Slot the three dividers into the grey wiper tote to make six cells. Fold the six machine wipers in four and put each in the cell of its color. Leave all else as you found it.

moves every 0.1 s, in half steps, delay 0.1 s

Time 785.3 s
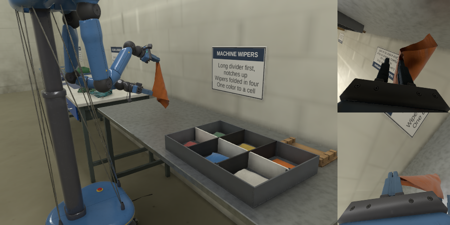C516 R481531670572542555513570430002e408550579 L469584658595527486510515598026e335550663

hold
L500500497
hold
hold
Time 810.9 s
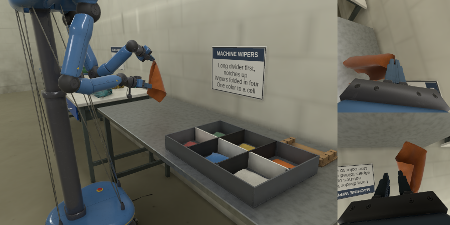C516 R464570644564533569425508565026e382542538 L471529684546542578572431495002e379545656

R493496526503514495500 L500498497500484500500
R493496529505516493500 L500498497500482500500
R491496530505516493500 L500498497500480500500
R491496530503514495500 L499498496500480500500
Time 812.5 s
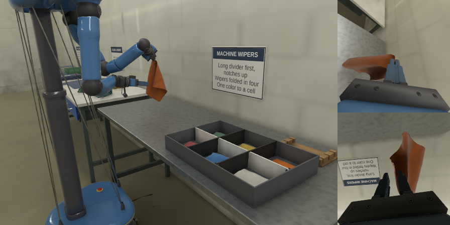C516 R459568661584521551447510584026e402549552 L472528682516542589569430521002e393538650

hold
hold
hold
hold
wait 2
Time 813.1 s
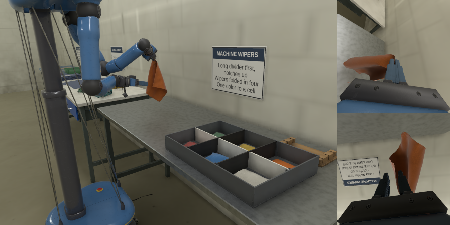C516 R459568661584521551447510584026e401549552 L472528682516542589569430521002e393538650

hold
hold
hold
hold
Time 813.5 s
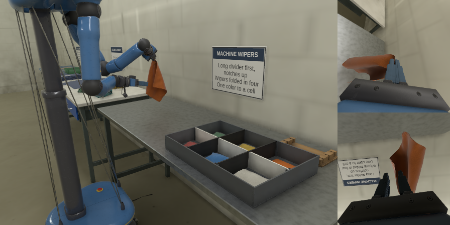C516 R459568661584521551447510584026e401549552 L472528682516542589569430521002e393538650

hold
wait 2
R504500502
R508500504
R511502507
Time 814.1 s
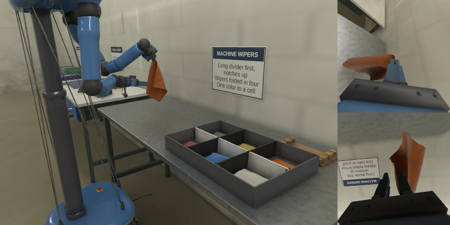C516 R460568661584521551447510584026e401549552 L472528682516542589569430521002e393538650

R516504510
R521504514
R523504515
R524506517
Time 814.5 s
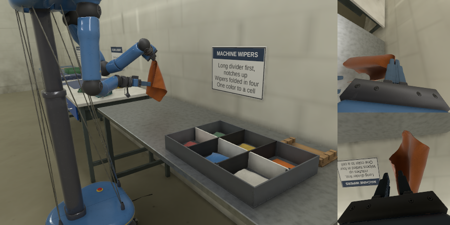C516 R464569664584521551447510584026e401549556 L472528682516542589569430521002e393538650

R525508515
R525506515
R524506514
R521504514
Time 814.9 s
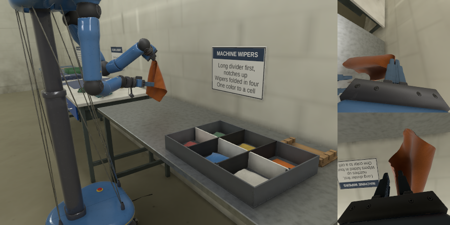C516 R470571667584521551447510584026e401550561 L472528682516542589569430521002e393538650

R517504512
R513502507
R509502505
hold
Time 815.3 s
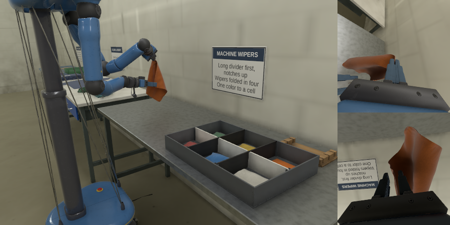C516 R474572669584521551447510584026e401550564 L472528682516542589569430521002e393538650

hold
hold
R500498500500500500474
hold
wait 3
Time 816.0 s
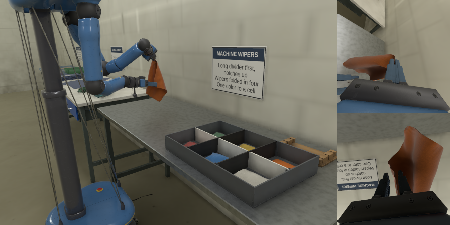C516 R474571670584521551447510584016e401550564 L472528682516542589569430521002e393538650

hold
hold
hold
hold
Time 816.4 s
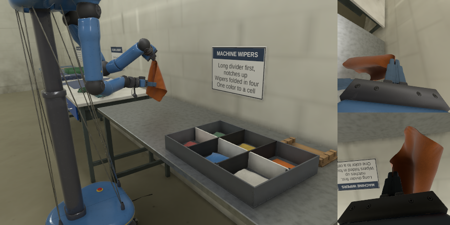C516 R474571670584521551447510584002e401550564 L472528682516542589569430521002e393538650

hold
hold
hold
hold
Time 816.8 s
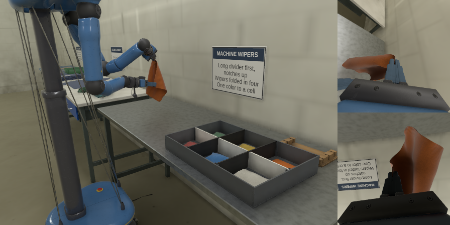C516 R474571670584521551447510584002e401550564 L472528682516542589569430521002e393538650

hold
hold
hold
hold
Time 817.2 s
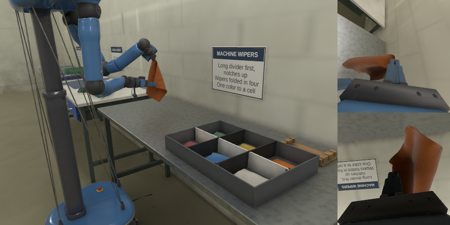C516 R474571670584521551447510584002e401550564 L472528682516542589569430521002e393538650

hold
R500498497496498498500 L498500501499502498500
R503498495492496496500 L498500504496504498500
R507496492487494497500 L496502508495504497500
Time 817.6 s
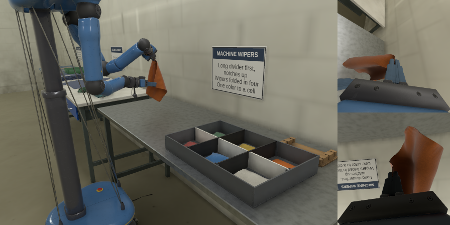C516 R474571669583522551446512583002e401550563 L472528683517543589568430521002e392538651

R508494491483492495500 L495504509492504496500
R511494488479488494500 L493506511491506495500
R514494486475486495500 L494506512488508494500
R513490484472486494500 L494508515488510494500
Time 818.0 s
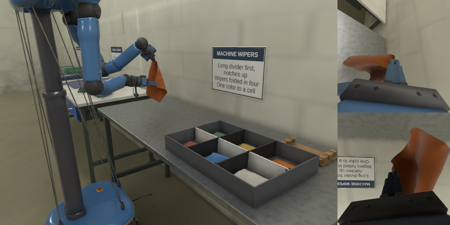C516 R476570667580526554440525576002e399550561 L471530685522548585567429522002e389540653

R513488484474486493500 L494510515488510494500
R514486486474486493500 L493510513489508493500
R516486485474486493500 L493510513489508493500
R515486483474486493500 L494512515488508494500
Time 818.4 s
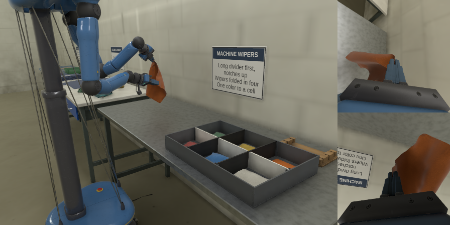C516 R479568664575534556434542562002e397550560 L469532688530554578565428524002e385543656

R515484483472486494500 L493514513488508494500
R514484486471486493500 L493516513487510493500
R516482487472486491500 L493516513487510493500
R514482489474486493500 L494516512488508494500
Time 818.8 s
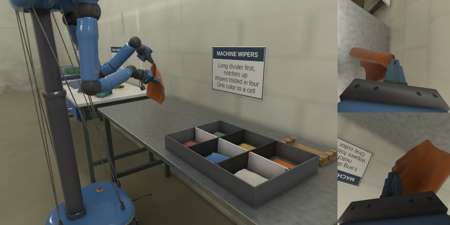C516 R482565660571541556431555547002e397550561 L468535691537559571564428526002e381545659

R511482488474486493500 L493518511488508494500
R513480487472486494500 L496516511489508493500
R514480489472486494500 L495518509488508494500
R514480491474486493500 L496518508488510494500
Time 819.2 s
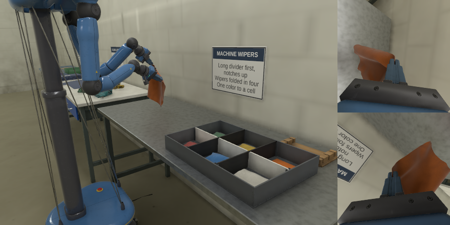C516 R486560657567550554430567525002e399550565 L467539694546564562562427529002e374547662

R512482490474486493500 L496518508488510494500
R511480491472486494500 L498518507487508493500
R509480492472486494500 L497518505488508492500
R511480494474486493500 L497516505489510493500
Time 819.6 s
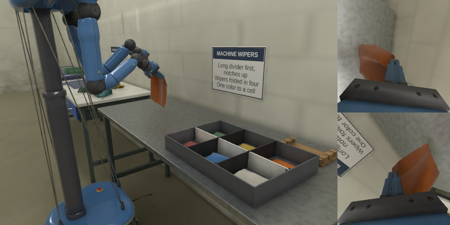C516 R488556655564558551432573502002e403551570 L466543695553567552561427532002e368549664

R511482494474486493500 L498516504488510494500
R509482495472486494500 L499516506488508494500
R509484495475486495500 L498516504488508494500
R507486497478488495500 L500512503489508493500
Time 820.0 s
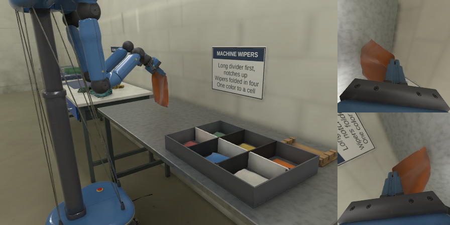C516 R490552654561565545436574480002e407551575 L466547696559569542560428534002e364549665

R506488498481490495500 L498510501491506495500
R506490498485492497500 L498508501493504498500
R503492497490494498500 L500504500496504498500
L500504500
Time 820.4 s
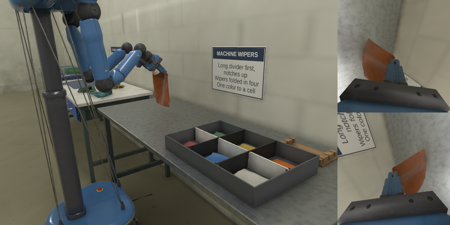C516 R492550654560569541440573466002e410550578 L466549697563569535559428536002e361550666

hold
hold
R500500500
hold
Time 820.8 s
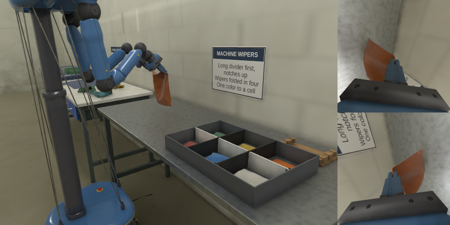C516 R492549653560569540441572465002e411550579 L466549697563569534560428536002e361550666

hold
hold
hold
hold
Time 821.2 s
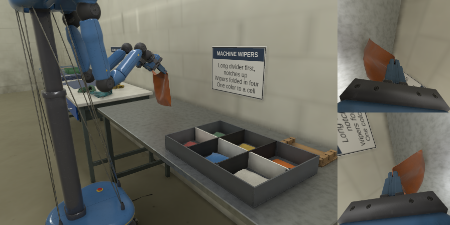C516 R492549653560569540441572465002e411550579 L466549697563569534560428536002e361550666

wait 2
B499500498
B498500491
B497500482
B495501474
